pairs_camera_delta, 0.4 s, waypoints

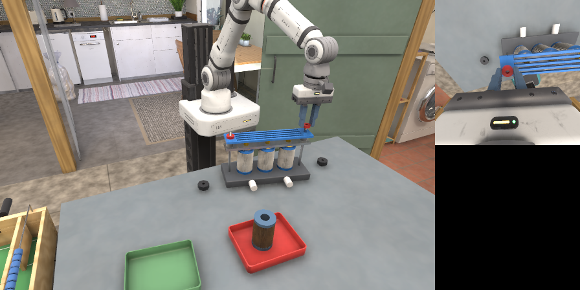R 288 -72 882, -1 86 51, -99 7 -14, 25. Camera 583, 0 -86 -51

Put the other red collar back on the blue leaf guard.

position x=+0 y=+5 z=+3 rotation rx=-0.1 ry=-0.3 rz=-0.2 grip=-24
